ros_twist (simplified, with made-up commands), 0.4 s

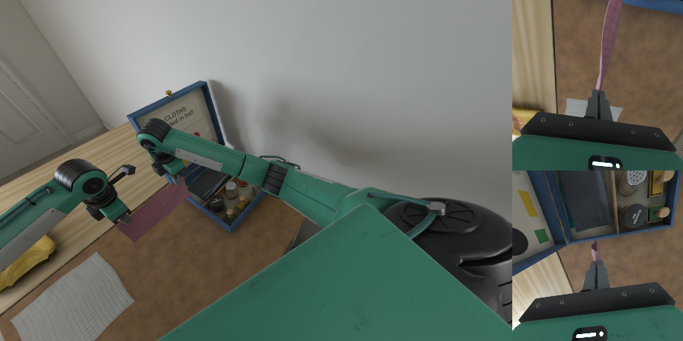R 643 -26 966, 5 1 -100, -93 -37 -5, 2. L 575 150 965, 5 2 -100, -93 -36 -6, 2. Base. Head -31 49. Camera 123 -40 1518, 56 -35 -75, -52 -85 0

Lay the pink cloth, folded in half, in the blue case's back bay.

right_twist: {linear: {x: 0.023, y: -0.044, z: 0.000}, angular: {x: 0.02, y: -0.02, z: -0.01}}
right_gripper: {position: 0.000}
left_twist: {linear: {x: 0.024, y: -0.042, z: 0.000}, angular: {x: 0.00, y: 0.00, z: 0.00}}
left_gripper: {position: 0.000}
cmd_vel: {linear: {x: 0.000, y: 0.000}, angular: {z: 0.000}}
head: {pan: 0.00, tilt: 0.00}
